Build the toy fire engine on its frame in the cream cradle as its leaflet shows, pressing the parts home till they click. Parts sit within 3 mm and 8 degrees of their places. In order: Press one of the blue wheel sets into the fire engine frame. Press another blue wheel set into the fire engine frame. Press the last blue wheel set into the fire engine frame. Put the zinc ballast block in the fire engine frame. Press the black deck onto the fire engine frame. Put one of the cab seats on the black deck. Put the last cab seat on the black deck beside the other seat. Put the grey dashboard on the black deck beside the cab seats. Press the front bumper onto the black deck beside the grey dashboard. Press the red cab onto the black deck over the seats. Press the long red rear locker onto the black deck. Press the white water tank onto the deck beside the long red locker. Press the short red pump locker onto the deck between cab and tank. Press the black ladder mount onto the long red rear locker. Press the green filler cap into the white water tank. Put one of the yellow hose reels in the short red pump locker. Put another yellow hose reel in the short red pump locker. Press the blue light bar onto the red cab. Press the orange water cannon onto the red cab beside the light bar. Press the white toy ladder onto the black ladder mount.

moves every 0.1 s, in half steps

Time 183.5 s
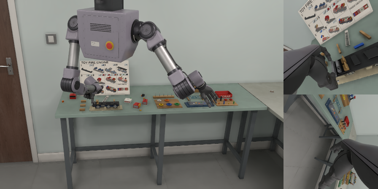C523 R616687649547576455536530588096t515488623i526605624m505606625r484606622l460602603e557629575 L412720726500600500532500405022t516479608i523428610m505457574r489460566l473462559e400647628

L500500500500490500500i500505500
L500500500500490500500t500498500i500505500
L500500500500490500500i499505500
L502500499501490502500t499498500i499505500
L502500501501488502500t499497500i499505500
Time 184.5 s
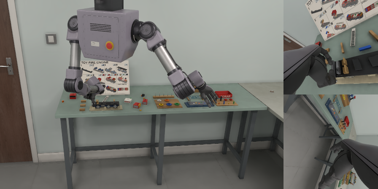C523 R616687649547576455536530588096t515488623i526605624m505606625r484606622l460602603e557629575 L412720726500600500548500412005t515470609i522443610m505457574r489460566l473462559e404648629

L500500500500496500500t500496500i499505500
L500500500500496500500t500496500i500505500
Lt500496500
L500506500500498500500t500495500
L500510500t500495500
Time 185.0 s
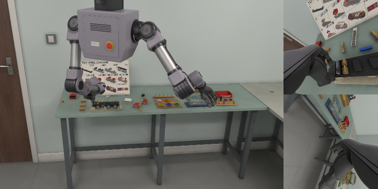C523 R616687649547576455536530588096t515488623i526605624m505606625r484606622l460602603e557629575 L412720726500600500551500414000t516464608i521450610m505457574r489460566l473462559e405648629

L499514498t500496500
L501520496t500496500
L501526496
L500530494i500500501
L500532494t500498502
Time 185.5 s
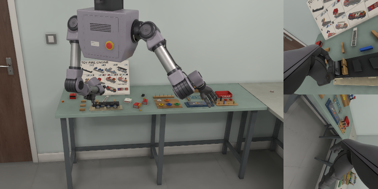C523 R615687649547576455536530588096t515488623i526605624m505606625r484606622l460602603e556629575 L412721727500600501551501414000t515461606i521451607m505457574r489460566l473462559e405648630

Lt500498502
L502532491t500499502
hold
Lt501499501i500501501r500500499
Lt501494499i499504498m500500497r500500497l500500498
L502530491t502492499i500506498
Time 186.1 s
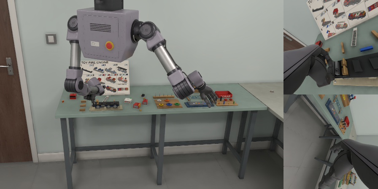C523 R615687650547576455536530588096t515488623i526605624m505606625r484606622l460602603e556630575 L412722727501600501551501414000t515463604i521452606m505457573r489460565l473462559e405648630

L502518491t501494501i500502500m500500498r500500499
L500506494t501499503i500496503m500500501r500500502l500500501
L501498496t501502504i501491504m500500503r500500503l500500502
L499488498t501504503
L500476500t500504502
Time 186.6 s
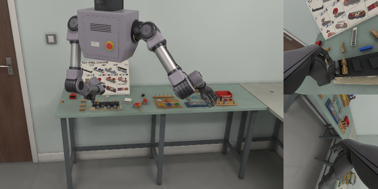C523 R616687649547576455536530588096t515488623i526605624m505606625r484606622l460602603e557629575 L412721726500600500551500414000t516462607i521447608m505457573r489460566l473462559e405648629

L500470500
L500470500
L500472500
L500482500
hold
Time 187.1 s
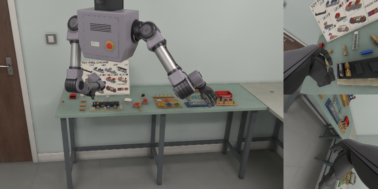C523 R616687649547576455536530588096t515488623i526605624m505606625r484606622l460602603e557629575 L412713726500600500551500414000t516465608i522443610m505457574r489460566l473462559e405647627

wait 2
Lt500501501i500498502
Lt499508509i501488511m500499512
Lt499525516i502471517m500487534
Lt499538514i504459512m500456547
Lt501536507i503465504m500442538
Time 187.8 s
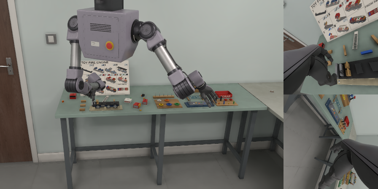C523 R616687649547576455536530588096t515488623i526605624m505606625r484606622l460602603e557629575 L412713726500600500551500414042t514487623i524415627m505445608r489460566l473462559e405647627

Lt501524500m500452518
Lt501512498i501492498m500473502
Lm500490499
hold
hold
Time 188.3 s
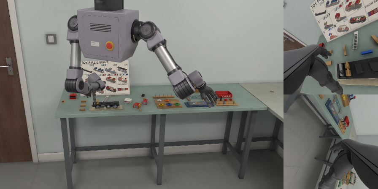C523 R616687649547576455536530588096t515488623i526605624m505606625r484606622l460602603e557629575 L412713726500600500551500414096t515511623i526395624m505394625r489460566l473462559e405647627

L491492511500504500500t500494501i499505501m500502500
L478486523500506500500t500491501i499509501m500505500
L457490548500512500500t500488501i499511501m500509500
L438498568500518500500t499489500i499511500m500510500
L422504583500522500500t499489500i499510500m500511500
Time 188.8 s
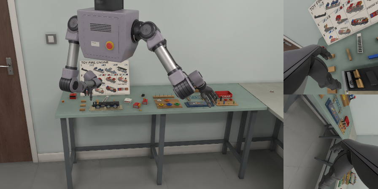C523 R616687649547576455536530588096t515488623i526605624m505606625r484606622l460602603e557629575 L404712735500600500543500410080t515499624i525406625m505402625r489460566l473462559e393649635

L416508591500524500500t500494500i500505500m500511500
L418510590500524500500t500495500i500505500m500506500
L416508593500526500500t500497500i500504500m500505500
L416508591500526500500t500497500i500501500m500501500
L415510589502524501500t500490500i500504500m500504500r500500498l500500499
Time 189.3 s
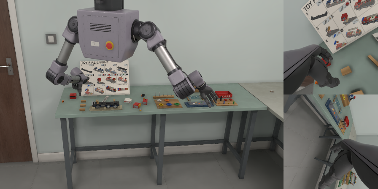C523 R616687649547576455536530588096t515488623i526605624m505606625r484606622l460602603e557629575 L384714757500600499523499403063t515492624i524415625m505413625r489460566l473462559e368643659

L420512583502522501500t500499500i500501500m500502500r500501500l500500501
L433514571500520500500m500502500r500500501
L456518550500514500500r500500501
L475520528
L490516509500502500500t500501500
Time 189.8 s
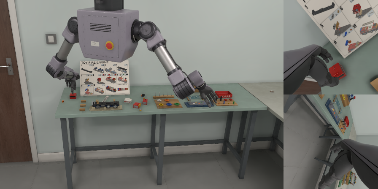C523 R616687650547576455536530588096t515488623i526605624m505606625r484606622l460602603e557629575 L366718776500600500506500400059t515490624i524416625m505415625r489460566l473462560e365640676

L497510503500502500500
L499504502
hold
hold
hold
hold
